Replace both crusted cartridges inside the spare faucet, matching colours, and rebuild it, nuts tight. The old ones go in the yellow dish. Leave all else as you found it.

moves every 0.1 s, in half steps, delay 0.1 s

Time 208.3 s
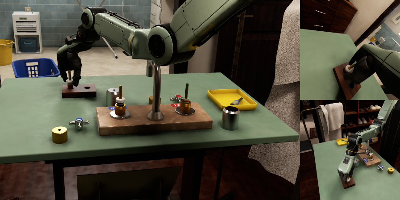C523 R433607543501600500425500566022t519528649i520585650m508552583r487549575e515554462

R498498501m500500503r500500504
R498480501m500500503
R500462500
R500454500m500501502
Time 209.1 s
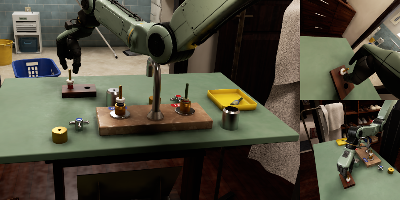C523 R433593543500600500425500566022t519527649i520585650m508552589r487549579e514553463

hold
R498502501
hold
hold
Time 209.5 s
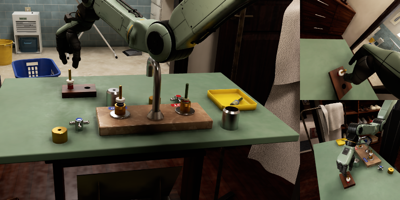C523 R433591543501600500425500566022t519527649i520585650m508552589r487549579e514552463

hold
R500502500
R504502498
hold
R500502500
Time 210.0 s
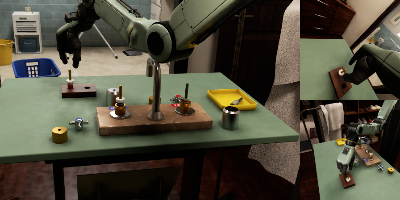C523 R433591542501600500425500566022t519527649i520585650m508552589r487549579e515553463

hold
hold
B499500500
B492500500
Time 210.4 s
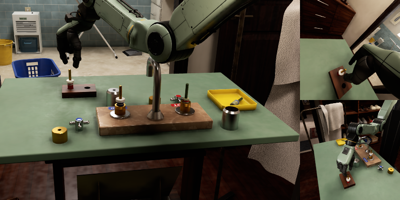C523 R433590543501600500425500566022t519527649i520585650m508552589r487549579e515553463

B482500500
B478500499
B485500499
hold
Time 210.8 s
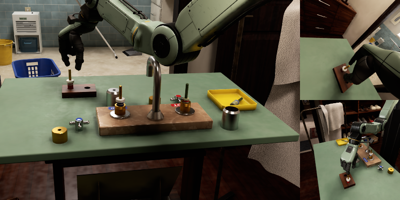C523 R438589535500600501425500566022t519527649i520585650m508552589r487549579e519553457

hold
hold
hold
hold
